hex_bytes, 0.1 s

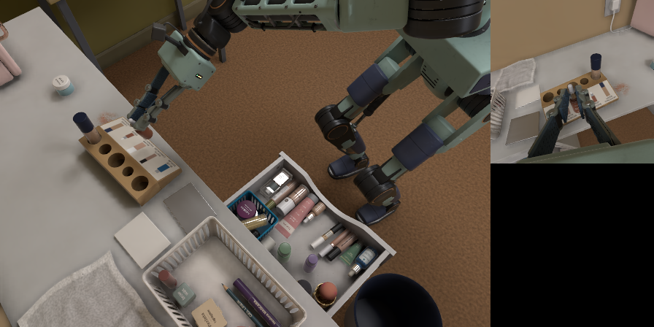R -233 574 447, -69 56 -45, -56 -2 83, 17. Base. Camera 921, -2 86 50, 100 3 0

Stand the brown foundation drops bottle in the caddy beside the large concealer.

86089B8B180F852818EB4800800800
